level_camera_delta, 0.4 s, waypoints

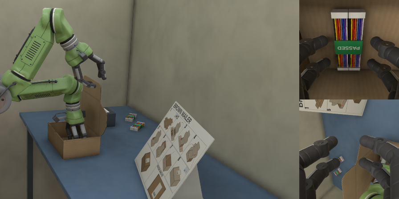R -171 251 1214, 54 78 31, -68 62 -38, 29, tips 18 -23 147, 18 22 147, -18 22 147, -18 -22 147. L -265 567 1392, 12 99 7, -50 0 86, 57, tips 19 37 147, 18 -37 146, -18 -36 147, -18 36 147. Base. Camera 603, 2 25 97, 100 -9 0

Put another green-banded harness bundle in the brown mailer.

R500500500500500500501t500500500i500500500m500500500r500500500 L500359499499482501503t500502500i500498500m500498500r500502500 B500500500
